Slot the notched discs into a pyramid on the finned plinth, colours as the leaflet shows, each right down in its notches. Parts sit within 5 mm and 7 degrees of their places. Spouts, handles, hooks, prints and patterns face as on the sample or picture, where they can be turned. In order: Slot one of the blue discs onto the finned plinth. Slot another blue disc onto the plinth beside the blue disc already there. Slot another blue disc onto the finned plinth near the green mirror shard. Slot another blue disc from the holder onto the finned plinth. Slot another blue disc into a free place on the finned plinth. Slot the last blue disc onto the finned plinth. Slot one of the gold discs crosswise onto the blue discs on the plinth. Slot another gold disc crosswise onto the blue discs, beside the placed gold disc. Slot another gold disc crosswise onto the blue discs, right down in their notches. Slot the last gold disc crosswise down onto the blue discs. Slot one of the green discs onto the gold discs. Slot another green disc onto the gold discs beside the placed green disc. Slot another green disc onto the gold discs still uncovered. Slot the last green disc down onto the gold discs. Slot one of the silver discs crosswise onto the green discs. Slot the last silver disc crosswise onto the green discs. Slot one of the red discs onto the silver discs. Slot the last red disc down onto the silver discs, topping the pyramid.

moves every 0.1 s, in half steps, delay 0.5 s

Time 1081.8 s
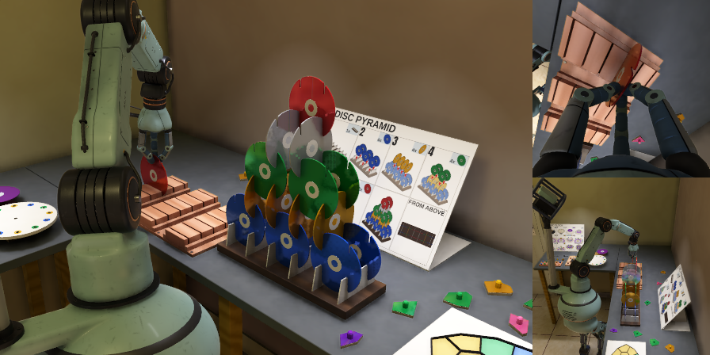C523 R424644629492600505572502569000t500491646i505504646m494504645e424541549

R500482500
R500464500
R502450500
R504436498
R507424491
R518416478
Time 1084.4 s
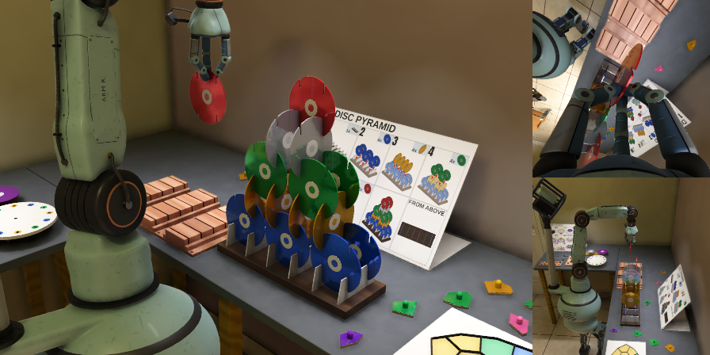C523 R471572575495600502572502570000t500492646i505504645m494504645e424518503

R568460424496500498500
R568464424t499522487i479482481
R570466422496500498500
R566474426
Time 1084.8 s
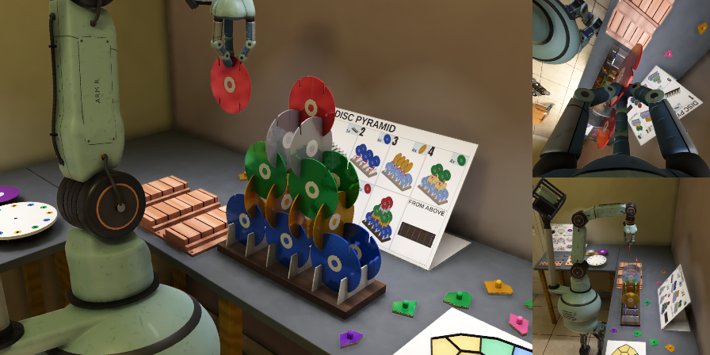C523 R485561558496600501571502570000t500492646i505504645m494504645e425518501

R559486435498500498500t499522486
R544500450498500498500
R531512465
R517520483498500498500
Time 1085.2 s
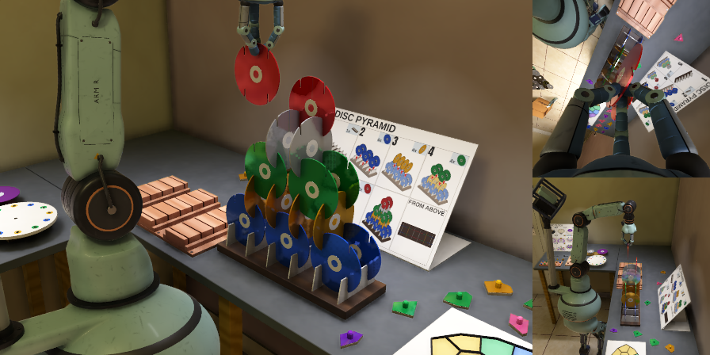C523 R499552542497600500571502570000t500491646i505504645m494504645e431518502

R507524493
R502518498
R500510500
hold
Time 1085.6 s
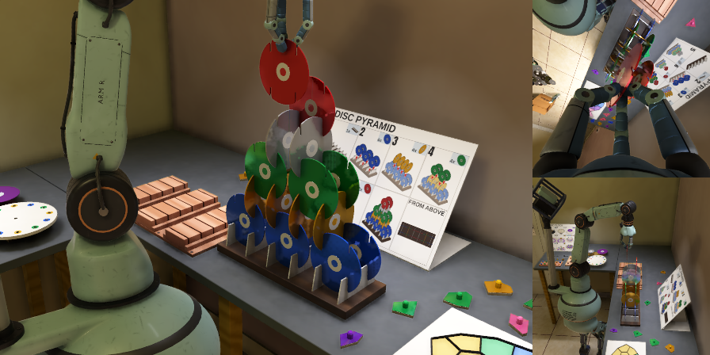C523 R511550529497600499571503570000t500492646i505504646m494504645e436518502

hold
R500500500
Rt499522486i480481481
Rt499522486
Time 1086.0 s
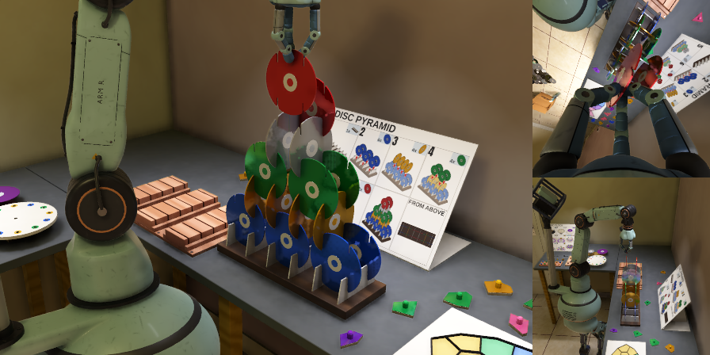C523 R512554527498600498571503570000t500492646i505504646m494504645e435518502

Rt499522486
Rt499522486
Rt499522486
R500502500t499522486
R498508500502506500500t499522486
R498516500502512502500t499522486
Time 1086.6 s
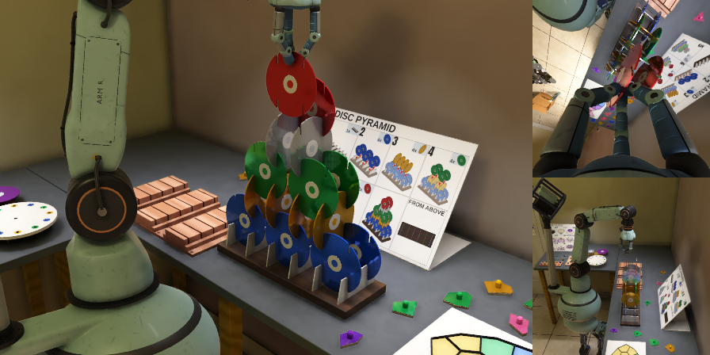C523 R512555527498600498571503570000t500491646i505504646m494504645e435518502

R498522498502512502500t499522486
R500526500502508500500t498522486
R500526500t498522486
R500522500t499517490i485485487m518489487
R500514500t500506497i494495496m506496496
R502516500t500499500i501500500m499501500
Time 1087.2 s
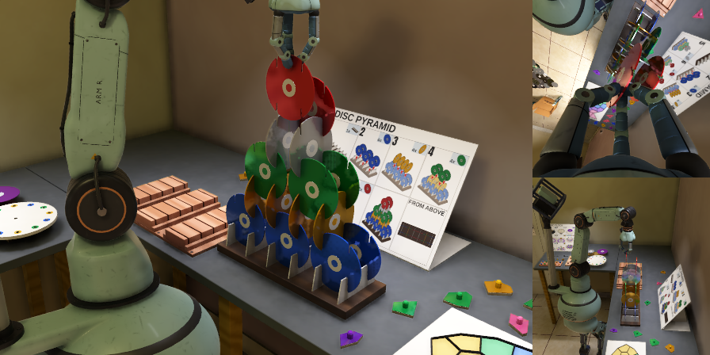C523 R512559527497600500576502565000t500491646i505504646m494504645e434518501

R504520500t500498500i502501500
R502522500m499500500
R500528500
R500542500
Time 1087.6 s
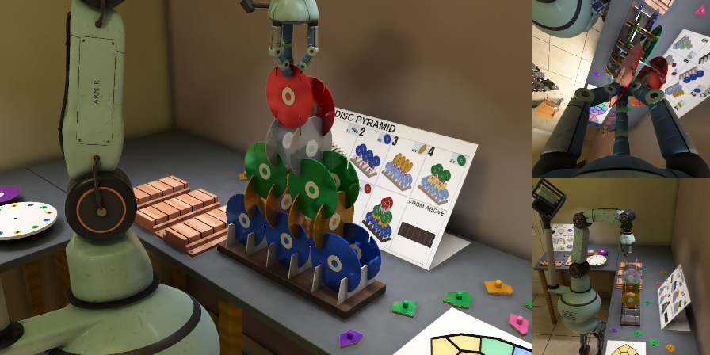C523 R511561527498600500576501564000t500491646i505504646m494504645e433518501

R500556500500500498500
R500562500i499499500
R500554502498500498500
R500540502i501500500m502498501
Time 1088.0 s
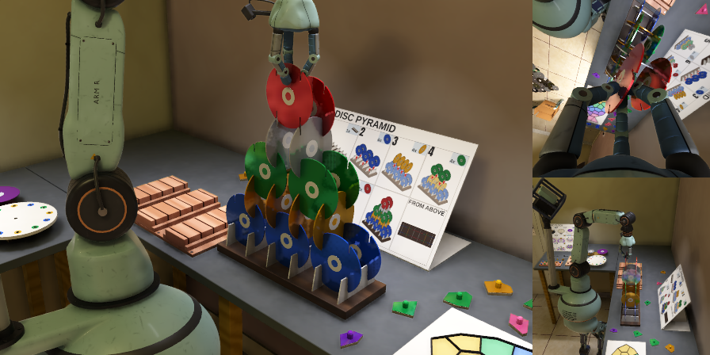C523 R512566527497600500576502564004t500488647i508505646m493505645e432518501

R500522500
R500510498i502500500
hold
R500506500t500509496i490494495m509494494
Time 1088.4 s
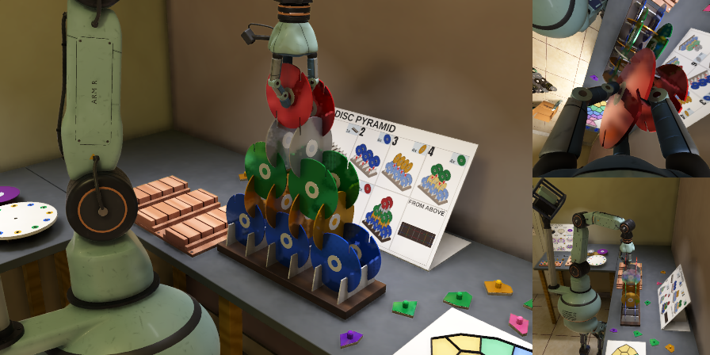C523 R512578527498600499577502564004t500488647i508505646m493505645e430518501

Rt500517491i480488487m519488486
Rt500522486i474485479m525484478
Rt500521487i476486480m524485479
Rt500521487i476486480m524485479
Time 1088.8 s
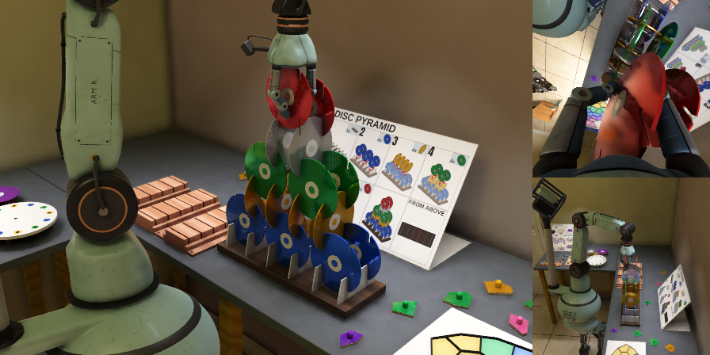C523 R512581527499600499577501564004t500488647i509505646m494505647e430518501

hold
R502508500
R502514500500500502500
R502520500
R504524500500500504500
R504528500
R502524502
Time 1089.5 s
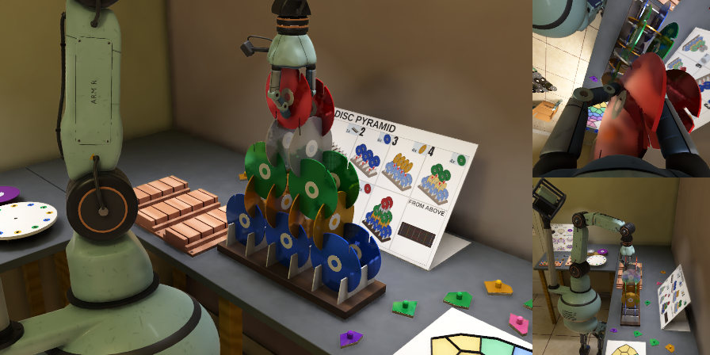C523 R512581527499600499577501564000t500491646i506503645m496503645e430518501

hold
R502518502
hold
hold
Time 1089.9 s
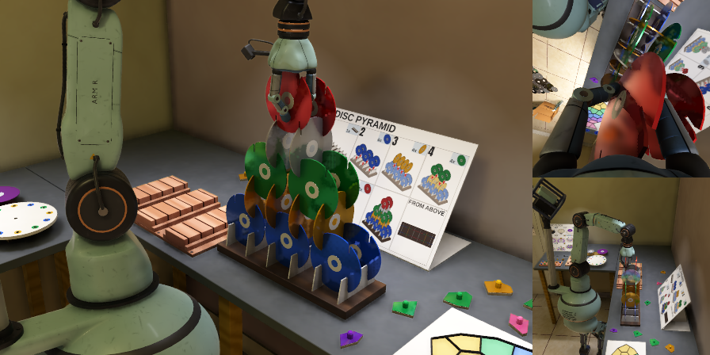C523 R512583527497600499577503564000t500490646i506503645m496503645e431518501

R504518500
R504520500
R506524498
R506526498
R504528500
R500528502500500500500
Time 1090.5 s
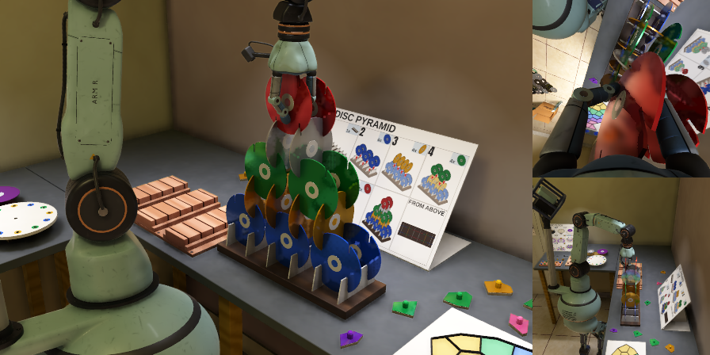C523 R512584527497600499577503564000t500490646i506503645m496503645e431518501

R498526504
hold
hold
R498518506
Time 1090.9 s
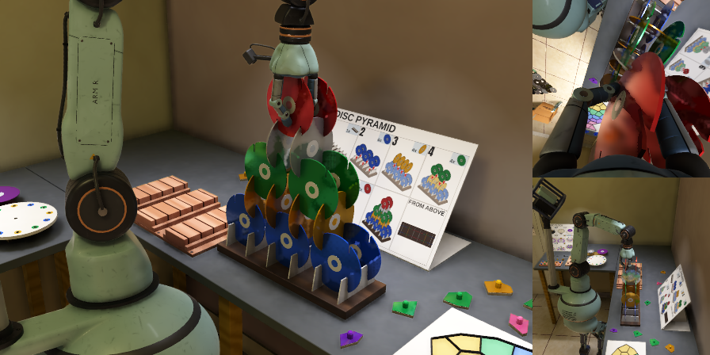C523 R513586526497600500576503564000t500491646i506503645m496503645e432518501

R497516508500498500500
R495518510
R495520510500498502500
R495524510
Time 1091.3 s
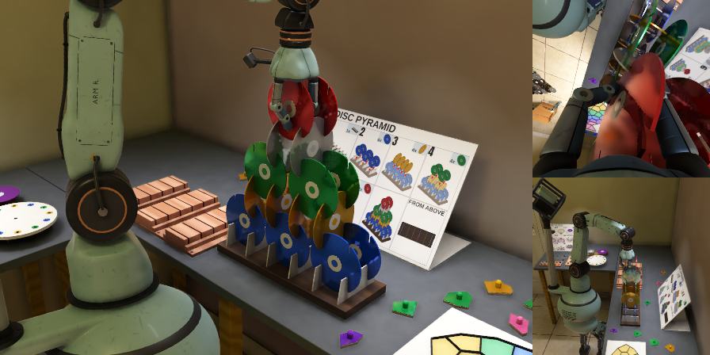C523 R512587526497600499576502564000t500490646i506503645m496503645e432518501

R495530510
R495532510
R497534510
R499534508500500502500
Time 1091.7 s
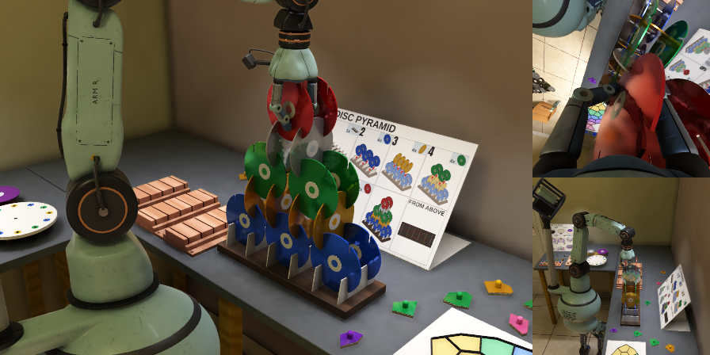C523 R512587527498600499576502566000t500490646i506503645m495503645e431518501

hold
hold
hold
hold
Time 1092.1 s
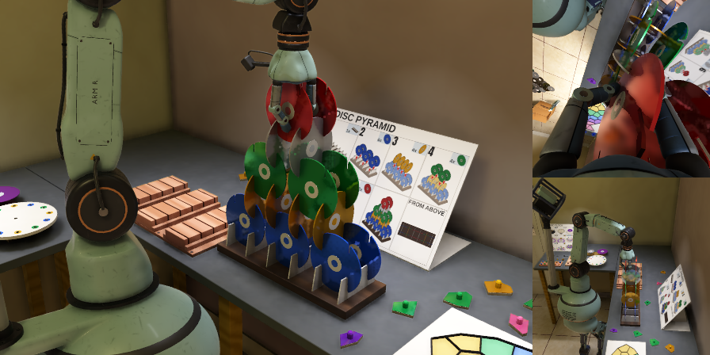C523 R512588527498600500575501566000t500490646i506503645m496503645e431518501

R502522502500500506500
R502514500
R502512500
R502508502t500516491i481489487m518489486
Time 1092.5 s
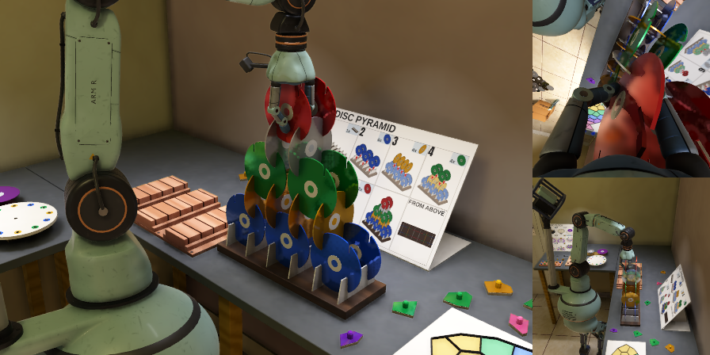C523 R511589528500600499575501566000t500490646i506503645m496503645e430518501

R502506502t500506497i493496496m507496496
R502504500t500499500i501500500m499500500
R500502500t500497500i503501500m497501500
R500500500m497501499
R500494500
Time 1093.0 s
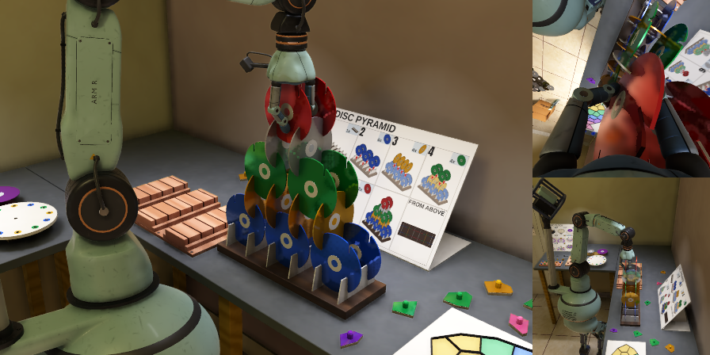C523 R511589528499600499575501566000t500490646i506503645m496503645e430518501

R500486500t500497500i505502500m495502500
R500466500500500500500i506503500m491503500
R498446500500498498500i506503501m491503501
R498426500502498496500i503502501m495502501
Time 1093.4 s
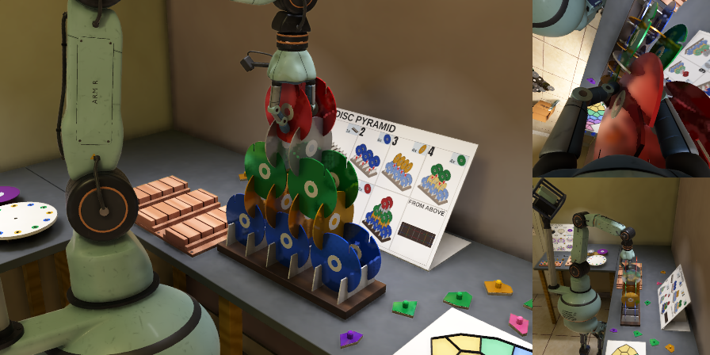C523 R511588528498600499575502566002t500488646i507505646m495505646e431518501

R498414498t500499500
R498416498500500498500
R498430500t500504500i497498500m504498500
R498452502
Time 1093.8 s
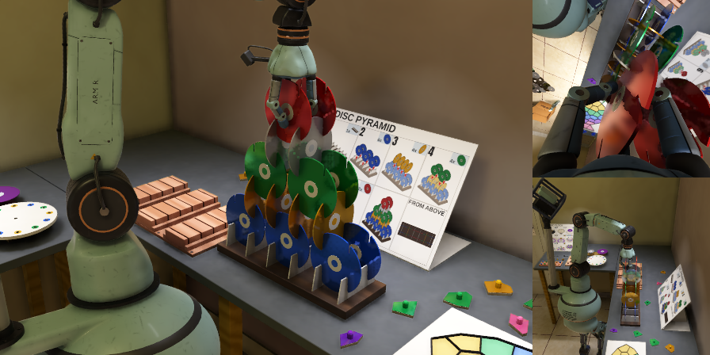C523 R511583528498600499575502566011t500485646i511507645m489507645e430518501

R500474500i497498500m504498500
R502490500t500504500i496498500m504498500
Rt500504500m504498500
R500502500t500504500i496498500m504498500
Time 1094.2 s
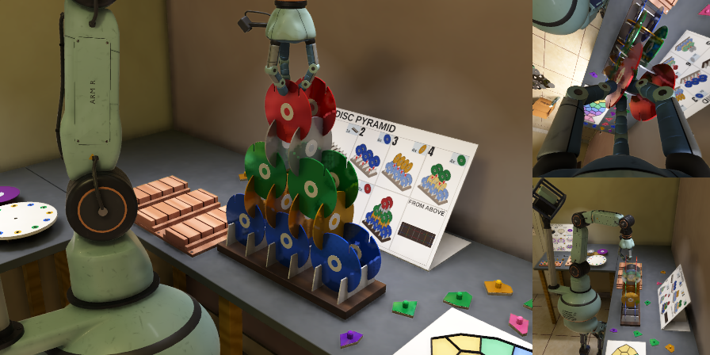C523 R511565528500600500574500567016t500484646i514508646m486508646e430518500

R500504500t500504500i496498500m504497500
R500506500t500504500i496498500m504497500
R500508500t500502500i497498500m502498500
Rt500504498i495497497m506496497
